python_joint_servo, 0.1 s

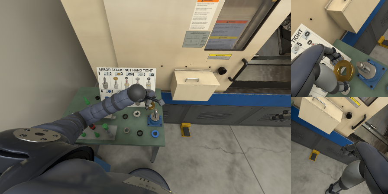R joints 5 67 19 130 71 -88 22, 423 -359 345, 0 0 -100, 98 17 0, 96, tips 15 -12 123, 21 106 124, 4 106 125, -13 107 122, -28 104 102. L joints 28 34 -40 126 21 -93 47, 476 143 191, 0 0 -100, -100 8 0, 49, tips 15 -12 124, 24 -77 125, 7 -75 126, -10 -43 56, -22 -42 51. Torso joints 853. Base. Head 22 50. Camera 122 29 700, 60 24 -77, 37 -93 0
right.servo_j([0.090, 1.176, 0.325, 2.277, 1.237, -1.545, 0.388])
right.gripper.move(0.096)
right.move_thumb(0.015, -0.012, 0.123)
right.move_index(0.021, 0.106, 0.124)
right.move_middle(0.004, 0.106, 0.125)
right.move_ring(-0.013, 0.107, 0.122)
right.move_little(-0.028, 0.104, 0.102)
left.servo_j([0.494, 0.602, -0.701, 2.202, 0.372, -1.627, 0.812])
left.gripper.move(0.049)
left.move_thumb(0.015, -0.012, 0.124)
left.move_index(0.024, -0.077, 0.125)
left.move_middle(0.007, -0.075, 0.126)
left.move_ring(-0.010, -0.043, 0.056)
left.move_little(-0.022, -0.042, 0.051)
torso.move(0.853)
base.move(0.000, 0.000, 0.000)
head.move(0.383, 0.872)

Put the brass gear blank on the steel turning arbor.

right.servo_j([0.090, 1.176, 0.327, 2.280, 1.238, -1.547, 0.390])
left.servo_j([0.519, 0.498, -0.767, 2.147, 0.269, -1.682, 0.875])
left.gripper.move(0.034)
left.move_thumb(0.016, -0.031, 0.122)
left.move_index(0.023, -0.070, 0.124)
left.move_middle(0.006, -0.066, 0.123)
left.move_little(-0.022, -0.042, 0.050)
